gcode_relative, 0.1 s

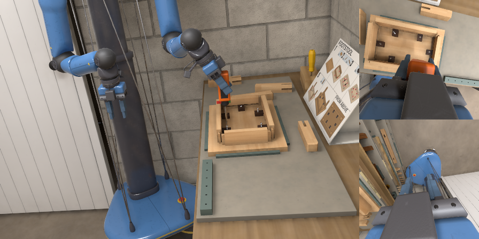R 306 -134 167, 0 0 -100, -50 -87 0, 40. L 495 242 225, 26 43 -87, 86 -51 0, 46. Base. Camera 1602 -407 753, -83 33 -44, 43 89 -13

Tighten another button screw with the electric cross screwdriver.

T2 G91 G1 X0.6 Y0.3 Z-2.8 A0.0 B0.0 C0.0 S36.4
